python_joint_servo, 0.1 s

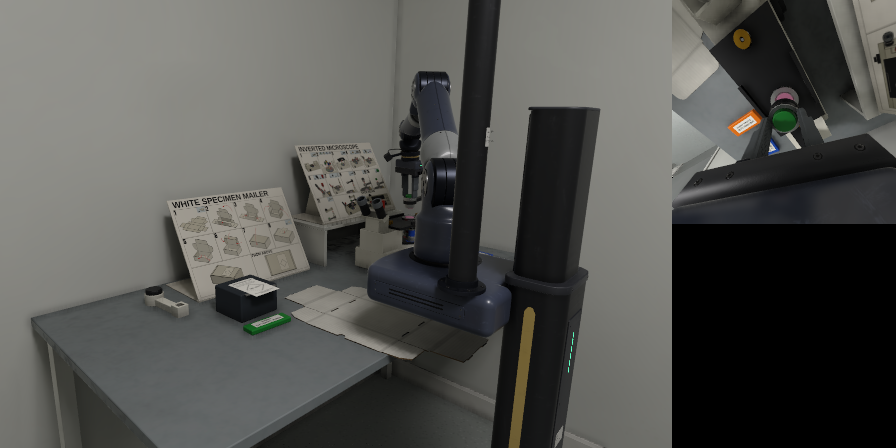R joints 48 58 47 -3 72 -121, 467 -470 1004, -1 -7 -100, 96 -28 1, 39. Torso joints 571. Base. Camera -438 935 1265, 65 -73 -22, -74 -67 2
arm.servo_j([0.838, 1.016, 0.816, -0.054, 1.264, -2.111])
arm.gripper.move(0.039)
torso.move(0.571)
base.move(0.000, 0.000, 0.000)

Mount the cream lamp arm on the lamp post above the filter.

arm.servo_j([0.830, 0.986, 0.811, -0.055, 1.301, -2.087])
arm.gripper.move(0.046)
